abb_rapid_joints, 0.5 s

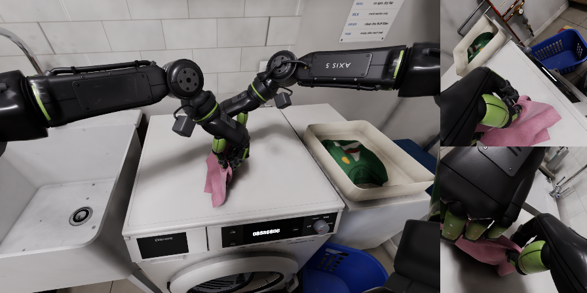R joints -55 130 50 96 -36 47 129, 494 -181 973, 1 9 -100, 33 94 9, 0, tips 16 43 122, 21 58 125, 5 59 124, -12 55 122, -27 57 109. L joints 108 3 -98 81 129 -59 -39, 394 -144 976, 2 7 -100, 32 95 8, 0, tips 15 -41 123, 22 -55 125, 4 -56 124, -12 -50 121, -28 -53 109. Torso joints 342. Base. Head -18 42. Camera 103 -28 1317, 71 -23 -67, -31 -95 0
T_ROB_R: MoveAbsJ [-54.6,130.2,50.5,95.5,-36.1,46.7,129.0], vmax, fine, tool0;
T_ROB_R: g_MoveTo 0.4;
T_ROB_R: Set_thumb [16.1,43.0,121.8];
T_ROB_R: Set_index [20.9,58.0,124.5];
T_ROB_R: Set_middle [4.5,58.9,124.3];
T_ROB_R: Set_ring [-12.4,55.2,121.7];
T_ROB_R: Set_little [-27.4,57.1,109.2];
T_ROB_L: MoveAbsJ [107.8,3.1,-98.4,80.7,128.7,-59.3,-39.1], vmax, fine, tool0;
T_ROB_L: g_MoveTo 0.0;
T_ROB_L: Set_thumb [15.4,-41.0,122.9];
T_ROB_L: Set_index [21.6,-54.8,125.2];
T_ROB_L: Set_middle [3.5,-56.0,124.3];
T_ROB_L: Set_ring [-11.9,-49.8,121.1];
T_ROB_L: Set_little [-28.0,-53.3,109.2];
Set_torso [342.0];
Set_base [0.0,0.0,0.0];
Set_head [-18.1,41.9];

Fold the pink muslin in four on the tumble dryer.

T_ROB_R: MoveAbsJ [-52.8,125.8,44.5,97.0,-32.3,45.7,121.0], vmax, fine, tool0;
T_ROB_R: g_MoveTo 0.0;
T_ROB_R: Set_thumb [16.0,49.0,119.7];
T_ROB_R: Set_index [20.3,53.2,123.2];
T_ROB_R: Set_middle [4.6,56.9,123.3];
T_ROB_R: Set_ring [-12.5,55.1,121.7];
T_ROB_R: Set_little [-27.3,57.5,109.3];
T_ROB_L: MoveAbsJ [104.8,-3.0,-97.2,77.4,123.3,-59.1,-35.1], vmax, fine, tool0;
T_ROB_L: Set_thumb [16.1,-50.3,119.7];
T_ROB_L: Set_index [20.8,-47.3,122.4];
T_ROB_L: Set_middle [3.8,-53.8,123.2];
T_ROB_L: Set_ring [-12.1,-50.7,121.6];
T_ROB_L: Set_little [-27.9,-53.6,109.2];
Set_torso [340.9];
Set_base [0.1,0.0,0.0];
